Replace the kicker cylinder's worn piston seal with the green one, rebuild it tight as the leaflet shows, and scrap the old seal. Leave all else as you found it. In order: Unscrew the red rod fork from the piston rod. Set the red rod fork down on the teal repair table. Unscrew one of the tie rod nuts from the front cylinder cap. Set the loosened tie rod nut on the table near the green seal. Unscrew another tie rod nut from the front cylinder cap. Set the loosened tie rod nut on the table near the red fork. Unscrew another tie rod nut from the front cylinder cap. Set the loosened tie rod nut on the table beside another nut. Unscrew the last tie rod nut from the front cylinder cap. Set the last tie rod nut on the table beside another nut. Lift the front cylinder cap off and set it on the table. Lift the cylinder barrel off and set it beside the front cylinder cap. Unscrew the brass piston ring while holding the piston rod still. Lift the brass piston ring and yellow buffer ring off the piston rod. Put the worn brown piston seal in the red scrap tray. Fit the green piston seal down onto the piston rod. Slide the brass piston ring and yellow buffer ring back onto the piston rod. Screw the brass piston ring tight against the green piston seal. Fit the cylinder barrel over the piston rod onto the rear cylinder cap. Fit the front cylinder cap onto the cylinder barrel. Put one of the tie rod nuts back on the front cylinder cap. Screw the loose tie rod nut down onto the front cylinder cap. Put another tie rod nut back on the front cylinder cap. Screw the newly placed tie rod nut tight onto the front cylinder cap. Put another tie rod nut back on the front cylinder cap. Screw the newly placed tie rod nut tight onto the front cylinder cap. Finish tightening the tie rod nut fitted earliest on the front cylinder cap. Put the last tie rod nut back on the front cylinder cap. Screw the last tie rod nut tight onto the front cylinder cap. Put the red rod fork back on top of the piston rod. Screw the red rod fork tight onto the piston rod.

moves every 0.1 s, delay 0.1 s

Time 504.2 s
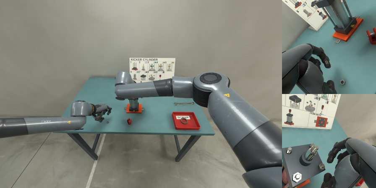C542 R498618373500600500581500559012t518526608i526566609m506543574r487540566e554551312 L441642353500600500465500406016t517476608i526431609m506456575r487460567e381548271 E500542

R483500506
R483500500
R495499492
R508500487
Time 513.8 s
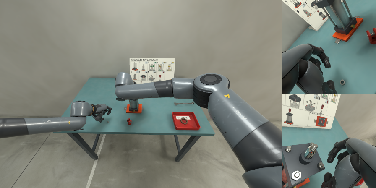C542 R499619372500600501581500559012t518527607i526566608m506543574r487540566e556551312 L441642353500600500465500406016t517476608i526431609m506456575r487460567e382548271 E500542

hold
hold
R502500505
R503500511
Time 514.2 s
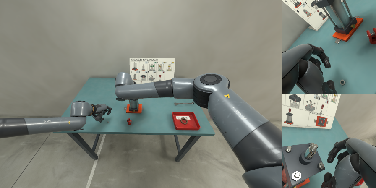C542 R499619373500600501581500559012t518527607i526566608m506543574r487540566e556552312 L441642353500600500465500406016t517476608i526431609m506456575r487460567e381548271 E500542

R500500511
R495500509
R493499508
R492499509
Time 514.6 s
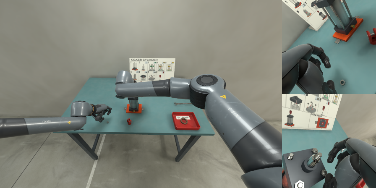C541 R498619377501600500581500559012t513527607i526566608m506543574r487540566e552552313 L441642353500600500465500406016t517476608i526431609m506456575r487460567e381548271 E500542

R492500512t505500500
R491500513t508500500
R486500507t509500500 L498502502
R480501500t514500500 L497503503
